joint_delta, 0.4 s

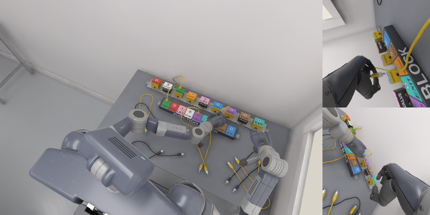R joints 80 55 -54 99 71 -79 -39, 492 -402 228, 29 -11 -95, 81 56 18, 10, tips 18 29 106, 17 65 108, 6 44 74, -10 40 66, -22 39 60. L joints -19 61 -83 50 -14 -48 21, 630 -191 107, 86 29 -43, -34 94 -6, 2, tips 15 -35 106, 18 -57 108, 6 -45 62, -10 -43 55, -22 -42 50. Torso joints 641. Base. Camera -15 -200 1236, 42 24 -87, 45 -89 -3

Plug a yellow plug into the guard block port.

R500500500500500500500501t500500500i500500500m500500500r500500500l500501500 L498497497496487502510498t503490495i502511494m500500500r500500501l500501501 B500500500
